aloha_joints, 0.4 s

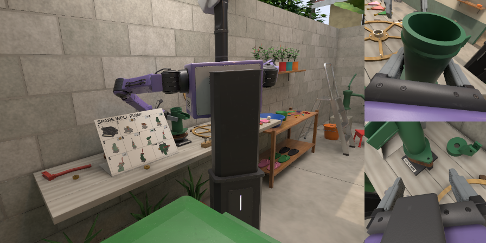R joints 102 38 56 103 -22 -32 -64, 485 -1 988, -1 77 -64, 100 0 0, 94. L joints 87 60 61 89 16 -80 84, 456 176 977, -21 -93 -29, -98 22 0, 76. Torso joints 823. Base. Camera -929 364 1282, 96 -16 -23, -17 -98 -5
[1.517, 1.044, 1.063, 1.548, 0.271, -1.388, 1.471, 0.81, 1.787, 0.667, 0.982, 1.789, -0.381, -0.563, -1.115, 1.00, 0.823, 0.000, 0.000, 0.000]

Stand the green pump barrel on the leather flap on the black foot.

[1.492, 1.032, 1.062, 1.530, 0.291, -1.396, 1.447, 0.64, 1.791, 0.673, 0.979, 1.799, -0.386, -0.558, -1.116, 1.00, 0.823, 0.000, 0.000, 0.000]
